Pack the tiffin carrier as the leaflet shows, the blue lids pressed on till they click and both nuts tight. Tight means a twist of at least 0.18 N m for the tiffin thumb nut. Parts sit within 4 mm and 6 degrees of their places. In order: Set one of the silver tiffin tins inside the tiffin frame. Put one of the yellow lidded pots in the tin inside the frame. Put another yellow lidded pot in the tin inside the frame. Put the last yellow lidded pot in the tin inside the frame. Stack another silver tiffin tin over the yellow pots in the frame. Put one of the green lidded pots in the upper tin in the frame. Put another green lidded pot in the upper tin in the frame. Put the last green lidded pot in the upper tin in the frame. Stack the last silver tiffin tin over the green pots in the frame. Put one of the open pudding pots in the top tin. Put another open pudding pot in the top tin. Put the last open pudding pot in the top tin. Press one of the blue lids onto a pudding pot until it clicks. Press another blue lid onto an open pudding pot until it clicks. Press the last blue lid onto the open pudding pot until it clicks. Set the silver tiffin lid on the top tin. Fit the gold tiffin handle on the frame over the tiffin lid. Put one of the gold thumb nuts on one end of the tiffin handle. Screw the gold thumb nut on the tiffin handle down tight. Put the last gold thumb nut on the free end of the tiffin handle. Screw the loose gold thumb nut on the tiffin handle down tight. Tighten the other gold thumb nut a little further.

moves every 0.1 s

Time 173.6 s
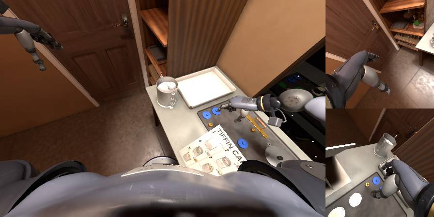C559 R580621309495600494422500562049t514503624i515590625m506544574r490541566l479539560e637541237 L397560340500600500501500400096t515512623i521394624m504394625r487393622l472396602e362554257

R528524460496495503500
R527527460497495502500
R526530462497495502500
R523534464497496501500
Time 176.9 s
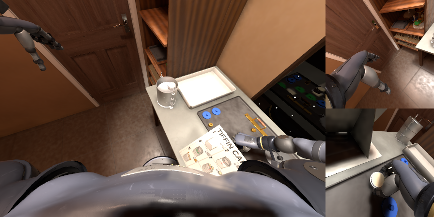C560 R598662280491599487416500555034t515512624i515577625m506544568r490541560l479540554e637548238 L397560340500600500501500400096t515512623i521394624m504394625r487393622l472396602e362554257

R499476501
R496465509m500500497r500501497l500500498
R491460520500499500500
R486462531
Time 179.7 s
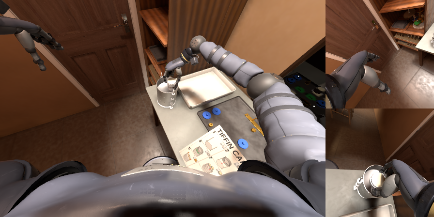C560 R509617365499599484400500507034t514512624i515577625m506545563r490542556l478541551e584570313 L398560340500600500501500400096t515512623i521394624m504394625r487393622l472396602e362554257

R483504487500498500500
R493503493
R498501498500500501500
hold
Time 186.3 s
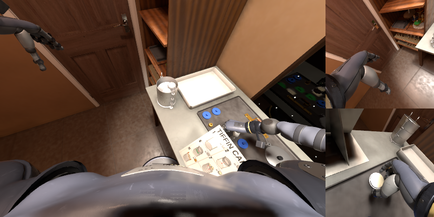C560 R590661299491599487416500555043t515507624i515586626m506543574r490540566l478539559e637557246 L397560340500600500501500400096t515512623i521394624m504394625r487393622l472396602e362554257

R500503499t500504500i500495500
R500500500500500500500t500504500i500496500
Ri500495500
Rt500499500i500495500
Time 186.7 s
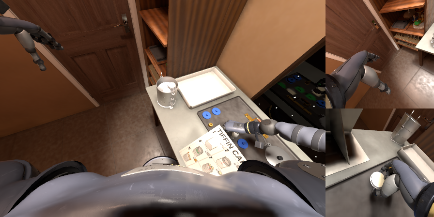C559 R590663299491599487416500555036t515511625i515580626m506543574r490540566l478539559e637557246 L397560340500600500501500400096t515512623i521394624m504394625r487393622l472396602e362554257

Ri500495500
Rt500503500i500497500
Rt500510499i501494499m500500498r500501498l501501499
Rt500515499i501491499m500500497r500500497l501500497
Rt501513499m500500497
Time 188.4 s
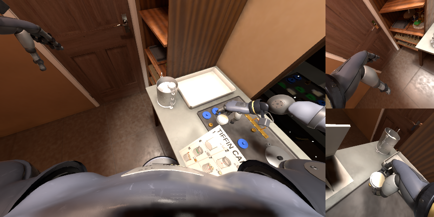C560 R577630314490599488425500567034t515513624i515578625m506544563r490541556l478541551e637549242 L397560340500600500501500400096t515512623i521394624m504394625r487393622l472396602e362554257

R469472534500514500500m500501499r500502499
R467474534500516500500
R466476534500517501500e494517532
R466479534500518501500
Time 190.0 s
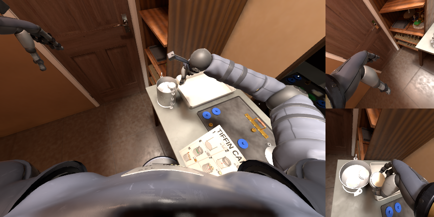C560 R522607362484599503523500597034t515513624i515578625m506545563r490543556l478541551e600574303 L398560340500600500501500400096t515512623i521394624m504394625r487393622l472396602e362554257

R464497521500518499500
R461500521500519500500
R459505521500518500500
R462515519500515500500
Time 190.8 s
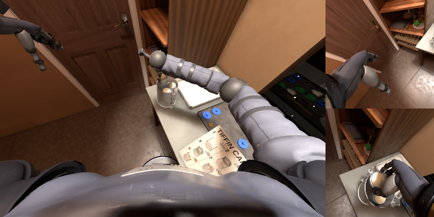C560 R498618375487599509555500583034t515513624i515578625m506545563r490543556l478541551e564578315 L398560340500600500501500400096t515512623i521394624m504394625r487393622l472396602e362554257

hold
hold
hold
hold
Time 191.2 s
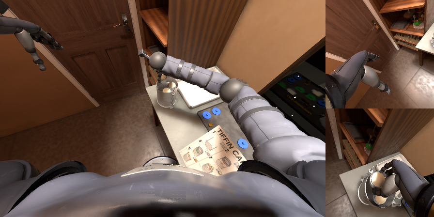C560 R498618375487599509555500584034t515513624i515578625m506545563r490543556l478541551e564579315 L398560340500600500501500400096t515512623i521394624m504394625r487393622l472396602e362554257

hold
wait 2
R501508500
R501518500
R501524500
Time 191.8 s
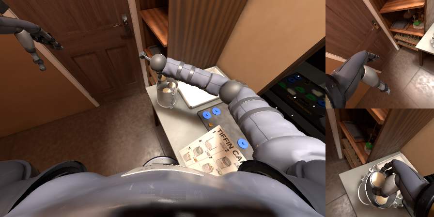C560 R499622375487599509555500584034t515513624i515578625m506545563r490543556l478541551e564581314 L398560340500600500501500400096t515512623i521394624m504394625r487393622l472396602e362554257

R501524500
R501523499
R500520499
R500515500
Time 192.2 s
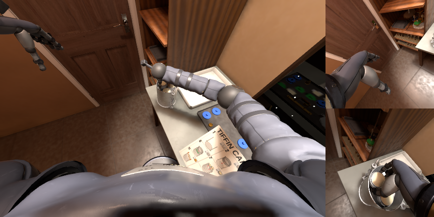C560 R499631375487599509555500584034t515513624i515578625m506545563r490543556l478541551e564585312 L398560340500600500501500400096t515512623i521394624m504394625r487393622l472396602e362554257

R500510500
R500504500
hold
hold
hold
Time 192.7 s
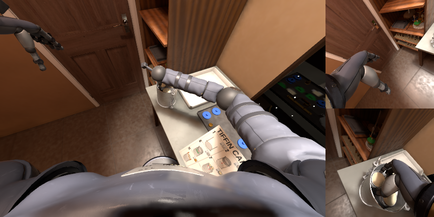C560 R499635375487599509555500584036t515512625i515579626m506545563r490543556l478541551e563586312 L398560340500600500501500400096t515512623i521394624m504394625r487393622l472396602e362554257

hold
Rt501506500i501494500
Rt500501500i500500501
Rt500498500i500502500
Rt500497500i500502500
Rt500496500i500503499
Ri500503500
Rt500499500i500504500m500499503r500498502l500499501
Rm500499506r500499504l500499503
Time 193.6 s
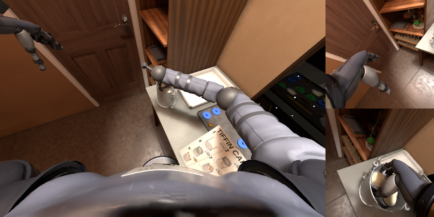C560 R499635375487599509555500584041t515508625i515583626m506545563r490543556l478541551e563586312 L398560340500600500501500400096t515512623i521394624m504394625r487393622l472396602e362554257

Rt500501500m500500507r500498507l501498506
Rm500500506
R500496500m500500506r500500504
R500491500r500500502l500500502
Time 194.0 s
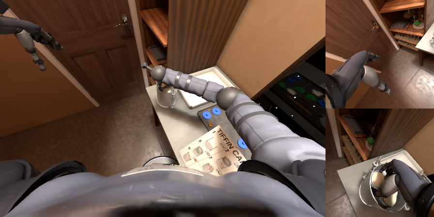C560 R499634375487599509555500584041t515509625i515584626m506544571r490541563l479539557e563586312 L398560340500600500501500400096t515512623i521394624m504394625r487393622l472396602e362554257

R500485500r500500502l500500502e502491504
R500482500
R501485500r500500502l500500502
R501493499r500499501
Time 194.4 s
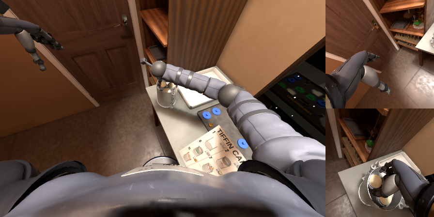C560 R499628375487599509555500584041t515509625i515584626m506544574r490541565l479539559e564583313 L398560340500600500501500400096t515512623i521394624m504394625r487393622l472396602e362554257

R500497500r500499501
hold
hold
R500489500t500507500i500492500
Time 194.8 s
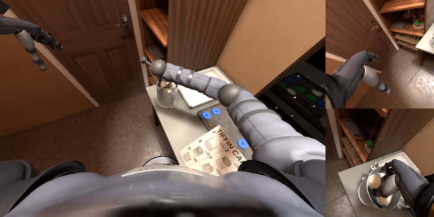C560 R499627375487599509555500584041t515509625i515584626m506544574r490540566l478539560e564583313 L398560340500600500501500400096t515512623i521394624m504394625r487393622l472396602e362554257

R501477499t500511500i500489500
R507467498500499499500t500511500i500489500
R516464495499497499500t500510500
R529471492499493499500t500508500i500494500e534485499
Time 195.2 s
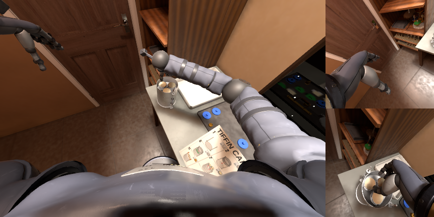C560 R501617374487599509554500584025t515519625i515574626m506544574r490540566l478539560e568578315 L398560340500600500501500400096t515512623i521394624m504394625r487393622l472396602e362554257

R540483487499489499500t500503500i500495500
R547494484499485498500t500500499i500498500
R549501481498483497500t501505499i501493499r500500499l500500499
R547506480498482497500t500502500i500499500r499500500l501500500
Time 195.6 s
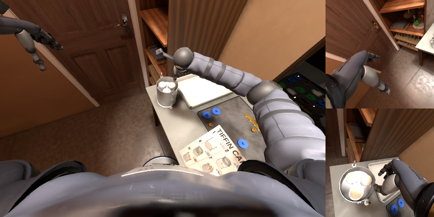C560 R518611368489599505538500592018t515524624i515569626m506544574r490540566l478539560e590576308 L397560340500600500501500400096t515512623i521394624m504394625r487393622l472396602e362554257

R544509480499482497500t500503500i500495499e552494469
R543512478499482497500t500499500i500502500r500500501e550492465
R543514477499482497500i500501500e547492461
R543518476499483497500t500499500e543491458
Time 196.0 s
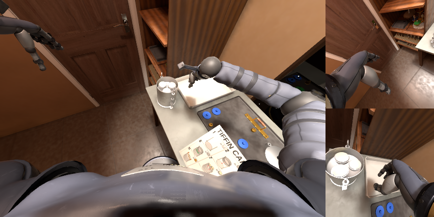C560 R539616358493600501509500600015t515526624i516567625m506544574r490540566l479539560e612573293 L398560340500600500501500400096t515512623i521394624m504394625r487393622l472396602e362554257

R542521476500484497500
R541523476500485497500
R539526475500486498500
R536530476500488498500
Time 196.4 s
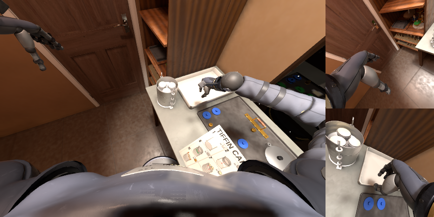C560 R557626348497600500486500599015t515526624i516567625m506544574r490540566l479539560e626569275 L397560340500600500501500400096t515512623i521394624m504394625r487393622l472396602e362554257

R533534477500490498500
R530538479500492499500
R527541481500494499500
R521543485501496499500
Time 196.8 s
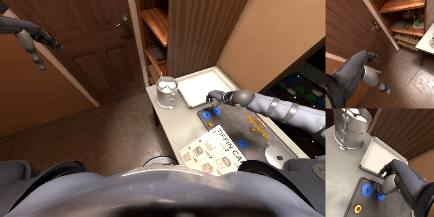C559 R570641338500600500474500597015t515526624i516567625m506544574r490540566l479539560e632567262 L397560340500600500501500400096t515512623i521394624m504394625r487393622l472396602e362554257

R514542489500497500500
R508534494
R503524498
R501513499
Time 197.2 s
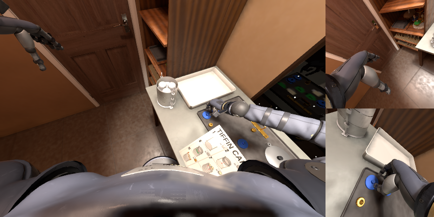C560 R574656335500600499471501596015t515526624i516567625m506544574r490540566l479539560e631571261 L397560340500600500501500400096t515512623i521394624m504394625r487393622l472396602e362554257

hold
hold
hold
hold
R501507502501500499500t500504500i500496500
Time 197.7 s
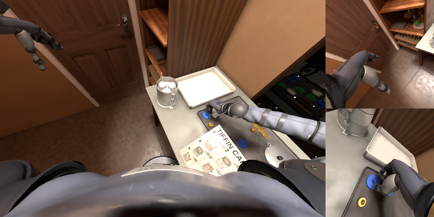C560 R574657335500600499471500596015t515526624i516567625m506544574r490540566l479539560e631571261 L397560340500600500501500400096t515512623i521394624m504394625r487393622l472396602e362554257

R501515503
R501517501t500504500i500495500
R500513500t500504500i500495500
R500507500i500495500
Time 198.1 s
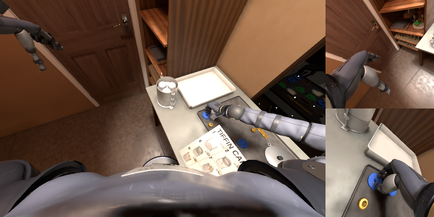C560 R575663336500600500471500596008t515530624i516562626m506544574r490540566l479539560e630575262 L397560340500600500501500400096t515512623i521394624m504394625r487393622l472396602e362554257

Rt500503500i500495500
Rt500504500i501495500
R500501500t500499500i501494500
Ri501494500
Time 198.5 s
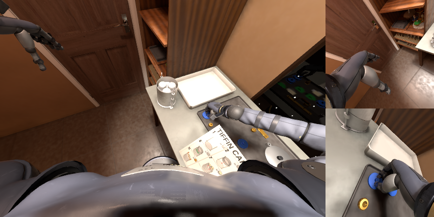C559 R575664336500600500471500596005t515532625i516559626m506544574r490540566l479539560e630575262 L398560340500600500501500400096t515512623i521394624m504394625r487393622l472396602e362554257

Rt500504499i500495498r500500499
Rt500511498i501493497m500500498r500500498l500500498
Rt501515496i502490495m500500497r500500497l500500497
Rm500500497r500500497
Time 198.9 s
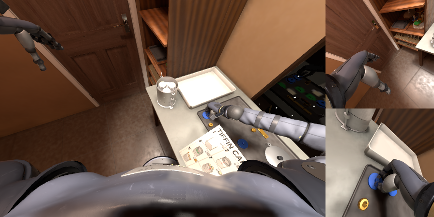C559 R575664336500600501471500596003t515533624i516557626m506544572r490540564l479539558e630575262 L398560340500600500501500400096t515512623i521394624m504394625r487393622l472396602e362554257

Ri502488496m500500497r500500497l501500497
R500499500m500500497r500500497
R500489500m500500497r500500497l501501498e503491501
R500476501m500500497r500500497l500500498
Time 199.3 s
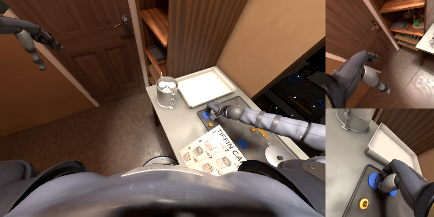C560 R575662336500600500471500596002t515534624i516557626m506544569r490540561l479539555e630574262 L397560340500600500501500400096t515512623i521394624m504394625r487393622l472396602e362554257

R498462503
R492454505m500500497r500501497l500500498
R486451511500499500500
R480453517
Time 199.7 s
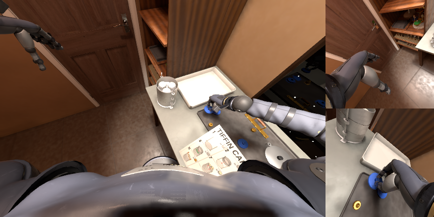C559 R572644339501600501471499596002t515534624i516557626m506544565r491540558l479540553e632567262 L397560340500600500501500400096t515512623i521394624m504394625r487393622l472396602e362554257

R474458521500498500500t502512497m500501497r499501499l500501499
R469463524499497500500
R465468526499497500500
R463472528500497500500r500501499l500501499e481503538
